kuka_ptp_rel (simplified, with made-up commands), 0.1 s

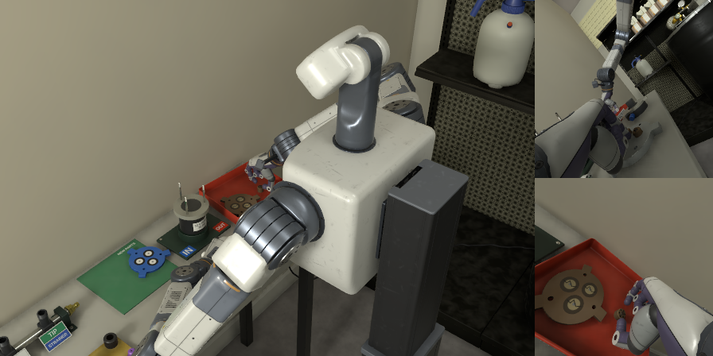R joints 68 57 -106 101 26 -45 83, 546 -295 23, 0 0 -100, 100 -7 0, 15, tips 17 26 107, 17 67 108, 6 45 64, -10 43 57, -22 42 52. L joints 22 38 -66 97 133 -27 -103, 379 -25 26, 9 -65 -75, -11 75 -66, 0, tips 21 -44 80, 17 -46 124, 6 -44 74, -10 -40 66, -22 -39 59. Torso joints 765. Base. Camera -473 859 1227, 52 -60 -61, -76 -65 -1

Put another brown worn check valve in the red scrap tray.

R: PTP_REL {A1 0.63, A2 0.31, A3 0.19, A4 2.03, A5 0.41, A6 -1.19, A7 -0.67}
R: GRIP(15.4)
R: SET_index({index_x 0.3, index_y -0.9, index_z 0.7})
R: SET_middle({middle_x 0.0, middle_y 0.6, middle_z 1.5})
R: SET_ring({ring_x 0.0, ring_y -2.0, ring_z -0.3})
R: SET_little({little_x -0.1, little_y -1.0, little_z -0.4})
L: PTP_REL {A1 0.04, A2 -0.09, A3 0.01, A4 -0.15, A5 0.01, A6 -0.06, A7 0.00}
